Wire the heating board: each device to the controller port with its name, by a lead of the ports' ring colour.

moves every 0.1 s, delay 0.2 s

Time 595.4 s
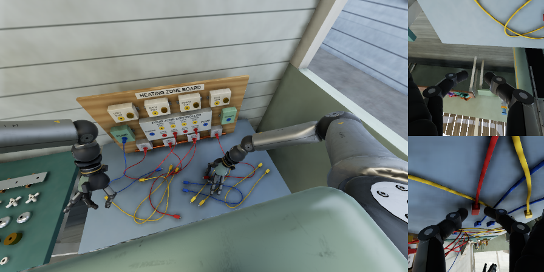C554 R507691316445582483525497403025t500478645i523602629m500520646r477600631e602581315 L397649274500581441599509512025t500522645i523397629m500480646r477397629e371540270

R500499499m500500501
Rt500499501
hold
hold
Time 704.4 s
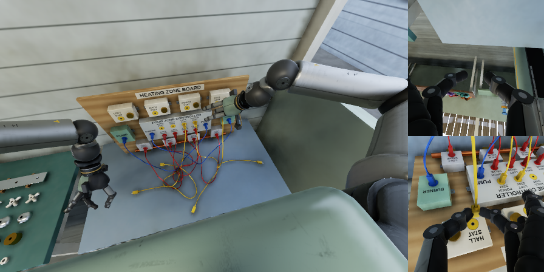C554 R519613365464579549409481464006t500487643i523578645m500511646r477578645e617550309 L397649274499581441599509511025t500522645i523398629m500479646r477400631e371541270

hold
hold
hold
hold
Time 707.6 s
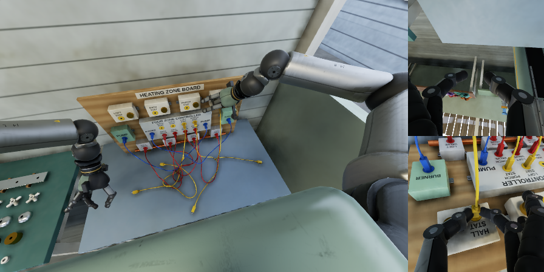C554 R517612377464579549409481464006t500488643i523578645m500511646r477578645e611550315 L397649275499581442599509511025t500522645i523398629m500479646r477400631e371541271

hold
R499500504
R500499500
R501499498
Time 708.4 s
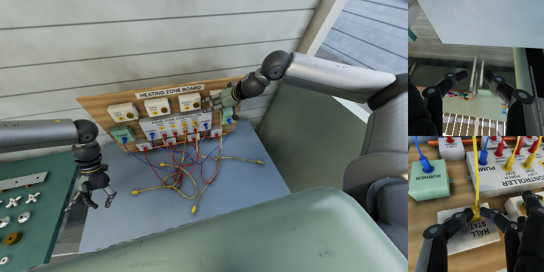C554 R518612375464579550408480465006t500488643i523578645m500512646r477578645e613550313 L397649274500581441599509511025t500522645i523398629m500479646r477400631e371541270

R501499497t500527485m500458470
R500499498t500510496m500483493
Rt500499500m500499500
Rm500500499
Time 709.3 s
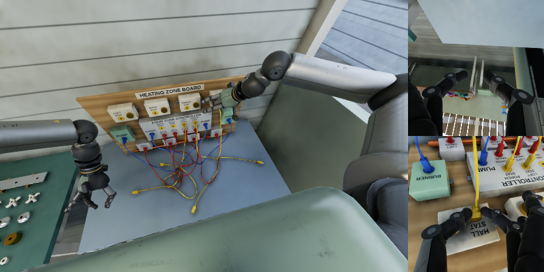C554 R518612375464579550408481465012t500485643i523578645m500515646r477578645e613550313 L397649274500581441599509511025t500522645i523398629m500479646r477400631e371540269

R501498498t500493502i500514492r500516490 L501499499500499500500t500498500m500501500r500498498
R503496492t500497501i500513491m500502500r500513491 L503499501501495500500t500494500m500505500
R506494484500499500500t500500501i500512491r500510493 L506499504502490500500
R513495472501492499500i500509493r500507495 L511499508503479501500t500494500m500505500
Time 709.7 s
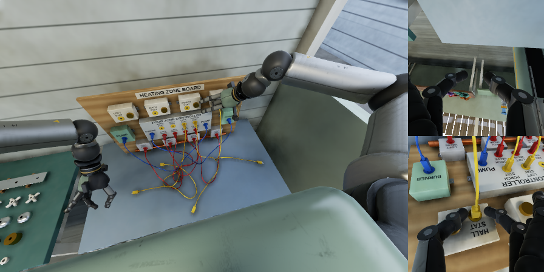C554 R518611374464579550408481465025t500478644i523591638m500521646r477592637e613550312 L398649274500581441599509513024t500521645i523398629m500480646r477400631e371540269

R519498463501484499500i500506495r500505496e529499469 L517498511504469501500t500494500m500505500
R524504460500474499500r500504497 L522498514506462502500t500495500m500505500
R526509463501467499500 L525498517506459503500t500494500m500505500
R527513468501462499500i500501499 L528498520505457504500t500494500m500505500
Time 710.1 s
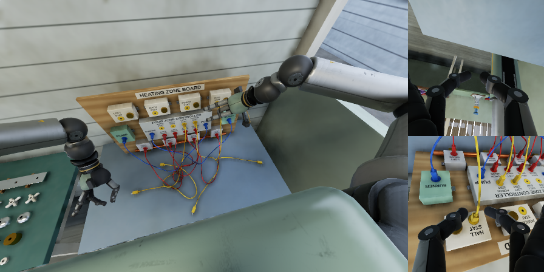C554 R525611360455579541418482445025t500478645i523601630m500521646r477601630e626550299 L405648280522585452584508553009t500514645i523398629m500486647r477400632e365543260

R525515473501462499500 L528498520505458504500t500494500m500505500e488508471
R523518476501462499500 L528499521504458505500t500495500m500505500
R523519477501461499500 L529499522503458506500m500505500
R523519477501461499500 L531500522502458506500t500490495i500502502m500515493r500498498
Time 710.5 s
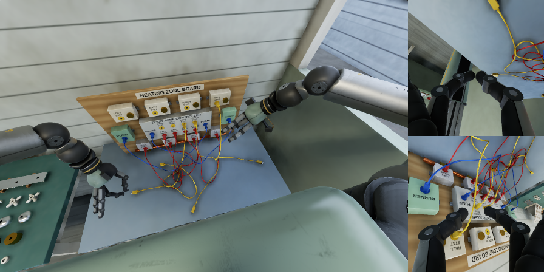C554 R536618347441580512460484410025t500478645i523602629m500521646r477603629e633552287 L417648290539590479535507593000t500508645i523398629m500492647r477400632e358548248

R522519478501461500500 L531499522501459506500t500484492i500506505m500523487r500503503
R521520479501461500500 L532499522500459506500t500491496m500513494r500510507e506504515
R520520480502460499500 L533500523500458506500t500496499i500506505m500505498e510501527
R519521481502460499500e477497533 L533501524499458506500t500497498i500506505m500504498r500504503
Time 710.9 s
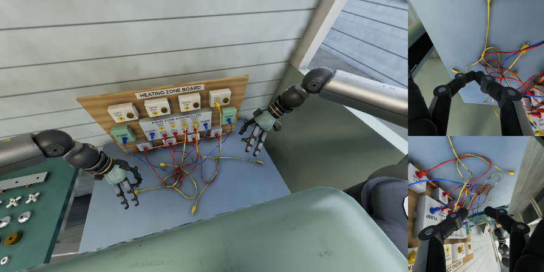C554 R545625338442579482510485402025t500478645i523602629m500521646r477603629e631553290 L429648300537593501482506598000t500506645i523401632m500494646r477403634e358551246

R518521481502459500500e473489535 L532501526497458506500t500497498i500506504r500503502
R518521482502459500500e469482536 L533502527496459505500i500502501r500502501
R517520482502460500500e466476535 L533503527496459504500i500499499m500505498r500499499
R517520482502460500500e464477533 L533504528496459504500t500498498i500501501r500499499
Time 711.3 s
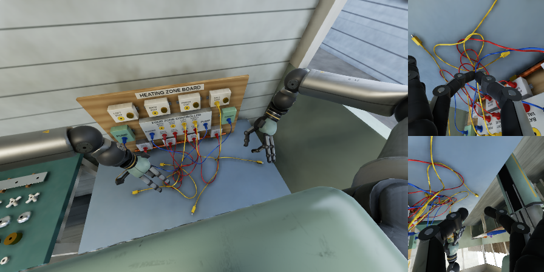C554 R554635328464580452569488429025t500478645i523602629m500521646r477603629e620549306 L445649313520596518423504563000t500507645i523409638m500493647r477411640e369551269

R516519483502459500500e463481531 L533505530496461503500m500504498
R515518484501459500500e463490528 L531509532496469502500i500502501
R513517484501460501500e466496523 L527512532497477501500i500499499
R510514486500462501500 L517513525498487501500t500497499
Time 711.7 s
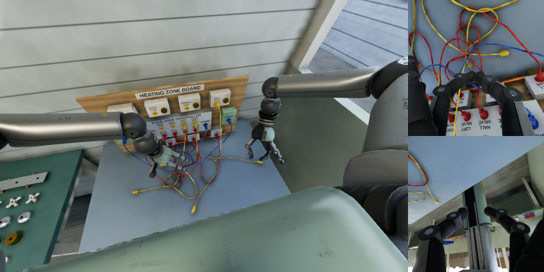C554 R561643321493581441596490474025t500478645i523602629m500521646r477603629e609543315 L457652324507598519402503518000t500507644i523409638m500493646r477410639e385552286

R507510489500465501500 L507511516i500501500r500499500
R503505492501475500500 L501506507i500501501
R500502494501485500500 L499502501501500499500
R500500497500493500500 Lr500498498
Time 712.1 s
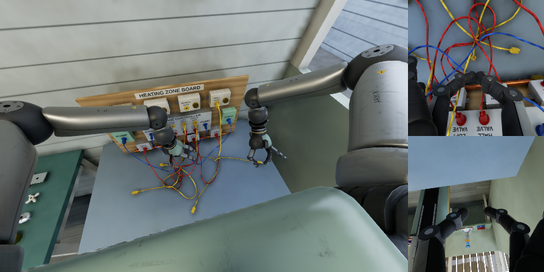C554 R567649316525581446595492531025t500478645i523602629m500521646r477603629e595541324 L464657334502599517400502502000t500507644i523409638m500493646r477409638e400557295

Li500500499r500497497
Lt500498499i500499499r500498498
Li500500499r500501501
L499501499
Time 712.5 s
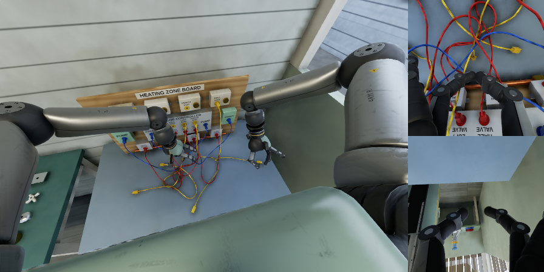C554 R567649316528581448593492537025t500478645i523602629m500521646r477603629e593541325 L464657335503598518400503502000t500507644i523409638m500493646r477407637e400557295

L498510500i500501500
L497520502r500501500
L496526506r500499499
L497527508r500500499
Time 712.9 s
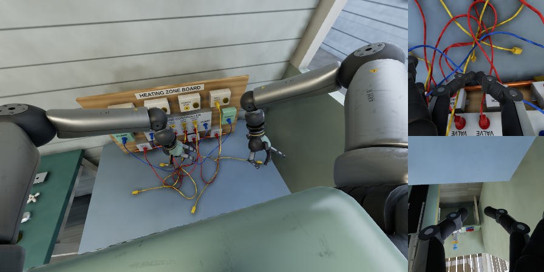C554 R567649316528581448593492537025t500478645i523602629m500521646r477603629e593541325 L463660335503598517400503502000t500507644i523410638m500493646r477408638e400558295

L500526510r500501500
L501525509r500501501
L503521508t500491496i500499500m500513494r500499500
L505516506t500483491m500524486e515509505
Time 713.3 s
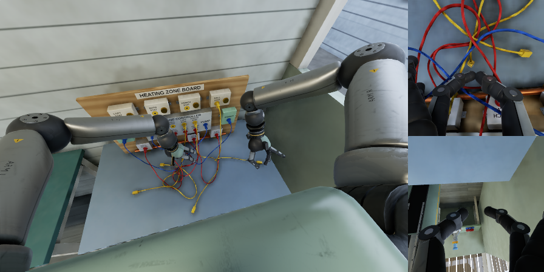C554 R567649316528581448593492537025t500478645i523602629m500521646r477603629e593541325 L463673340503598517400503502000t500507644i523410638m500493646r477409638e404567296

L505510504t500491495i500496498m500515492r500497498
L504505502t500507499i500492495m500497498r500493494
Lt500517501i500490492m500485501r500490492
Lt500517501m500482501
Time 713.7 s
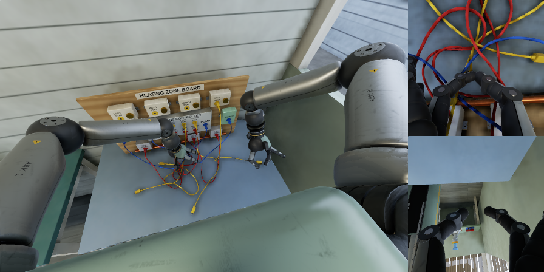C554 R567649316528581448593492536025t500478645i523602629m500521646r477603629e593541325 L465679342503598517400503502000t500507644i523405635m500494645r477406636e408570297

Lm500482502r500495496
Lt500506501m500488501
Lm500492501
hold
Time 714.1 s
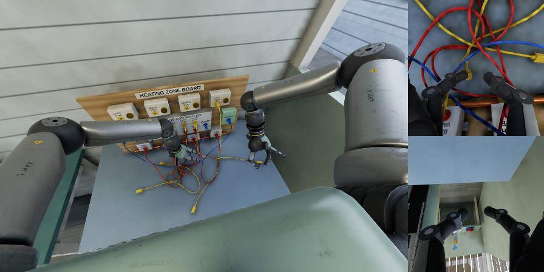C554 R567649316528581448593492536025t500478645i523602629m500521646r477603629e593541325 L465679342503598518400503502027t500522645i523398630m500477646r477398630e408570297

hold
Lm500499500
Lm500501500
hold
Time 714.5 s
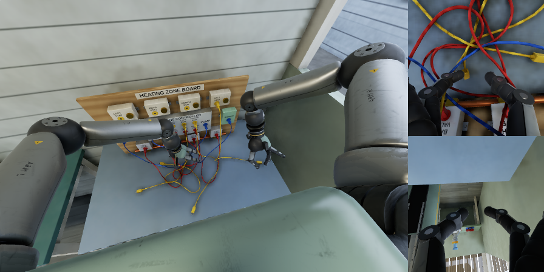C554 R567649316528581448593492536025t500478645i523602629m500521646r477603629e593541325 L465679342503598518400503502032t500524645i523398629m500473647r477398630e408570297

Lm500502501
Lm500502501
Lm500502500
Lm500502500
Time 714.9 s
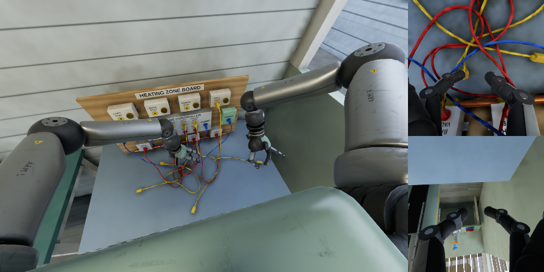C554 R567649316528581448593492536025t500478645i523602629m500521646r477603629e593541325 L465679342503598518400503502030t500524645i523398629m500475647r477398630e408570297

hold
Lm500501500
hold
Lt500499500m500501500
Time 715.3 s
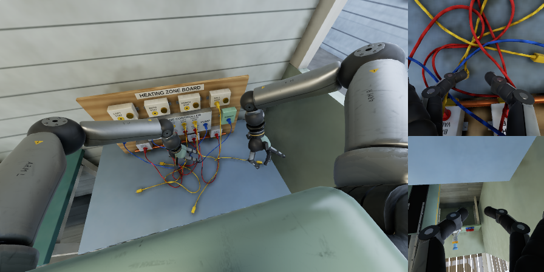C554 R567649316528581448593492536025t500478645i523602629m500521646r477603629e593541325 L465679342503598518400503502027t500524645i523398629m500478647r477398630e408570297

L503500503502500497500
L507502508504500493500
L510504511505500490500
L510505511506499489500m500499500
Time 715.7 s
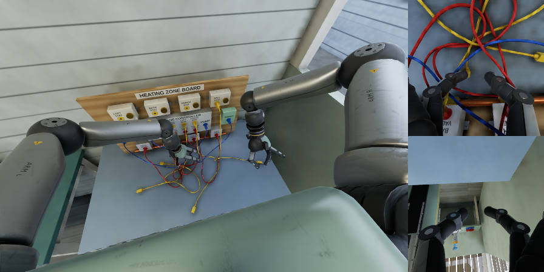C554 R567649316528581448593492536025t500478645i523602629m500521646r477603629e593541325 L467679344507598520400507502025t500523645i523398629m500480647r477398630e406571296

L509506509506499490500
L507508506504500492500r500499499
L505507504m500498500
L502506501501500499500
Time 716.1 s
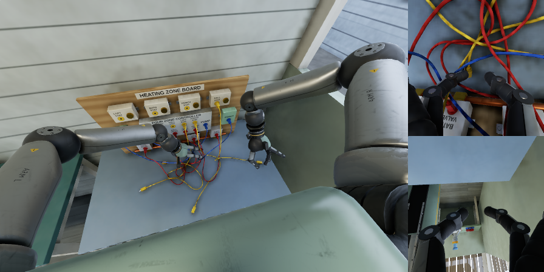C554 R567649316528581448593492536025t500478645i523602629m500521646r477603629e593541325 L471682349521594527402521502024t500523645i523398629m500480646r477398630e403576293

L501504499r500499499
Lm500498500
hold
hold
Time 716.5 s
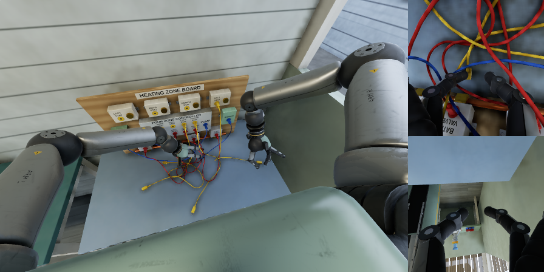C554 R567649316528581448593492536025t500478645i523602629m500521646r477603629e593541325 L472684349522594528402522503025t500523645i523398629m500480646r477397629e403577293

L499501499500499500500t500503500m500496501
L498501499500498501500
L497501499t500507499m500492500
L498501499500499502500t500503499m500495500
L497501499500498502500t500506499m500493500
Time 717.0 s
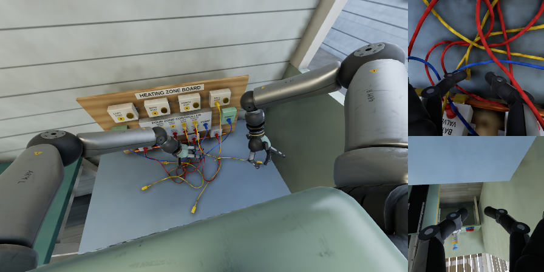C554 R567649316528581448593492536025t500478645i523602629m500521646r477603629e593541325 L471685349521594528402521501029t500524645i523398629m500478647r477397629e403578293

L498500499500498502500t500505500m500494500
L498500499499498502500t500509500m500491500
L498500499499498502500r500500501
L497500499500499502500t500509500m500491500
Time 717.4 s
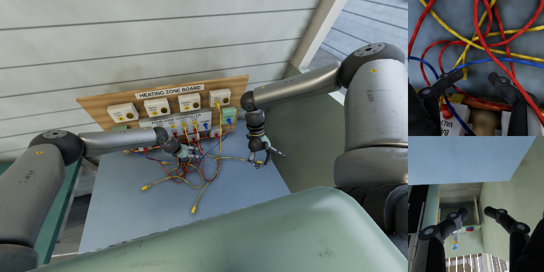C554 R567649316528581448593492536025t500478645i523602629m500521646r477603629e593541325 L470685349518594529402519499040t500530644i523398629m500471646r477397628e404578293

L497499499500499502500t500508500m500492500
L497499499500498503500t500510500m500490500
L498500499500498503500t500508500m500491500
L498500499499498502500t500510500m500489500
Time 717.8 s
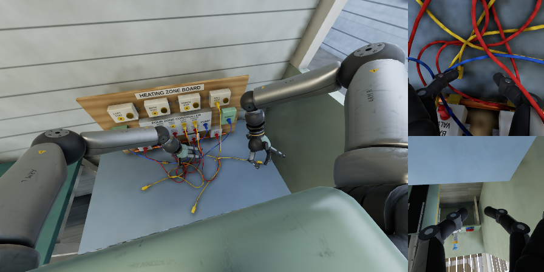C554 R567649316528581448593492537025t500478645i523602629m500521646r477603629e593541325 L469685349514595528401516497057t500538644i523398629m500463646r477398629e405577294

L498500498499498502500t500508500m500491500r500498498
L498499499500498502500t500509500m500490500
L498499499500498502500t500508499m500491499r500498497
L498499499500498502500t500507499m500491499
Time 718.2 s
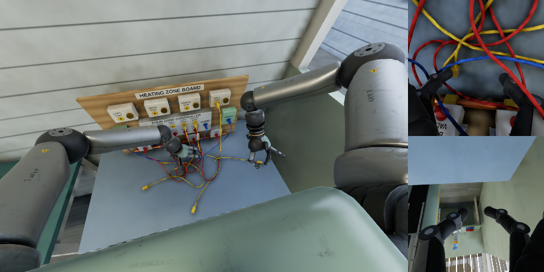C554 R567649316528581448593492537025t500478645i523602629m500521646r477603629e593541325 L468685349510596528401512493077t500548644i523398629m500454646r477398630e407577295

L498499499500498502500t500507499m500492499r500497496
L498499499499499502500t500506500m500493500r500495495
L498500498499499502500r500495494
L499499498500498502500t500505500m500493499r500495494
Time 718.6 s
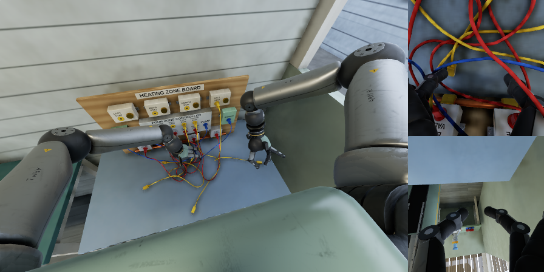C554 R567649316528581448593492536025t500478645i523602629m500521646r477603629e593541325 L468685349506596528401509491092t500556644i523398629m500446646r477399631e408577295

L499499498500498502500m500494499r500496495
L498499499499498502500t500505500m500492499r500496494
L498499499499498502500t500503501r500495493
L498499498500498502500t500504500m500491499r500495493
